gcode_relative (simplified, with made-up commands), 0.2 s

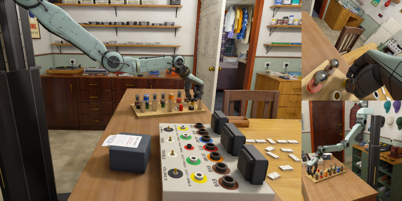R 641 552 60, 3 3 -100, 71 70 4, 11, tips 20 41 148, 31 72 150, 8 71 150, -14 49 72. Base. Camera 863 -609 388, -38 88 -29, 92 40 1

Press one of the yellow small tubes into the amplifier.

G91 G1 X2.3 Y-17.5 Z20.6 A0.0 B0.0 C0.0 S0.0
M100 (ring) 0.0 0.4 -1.5
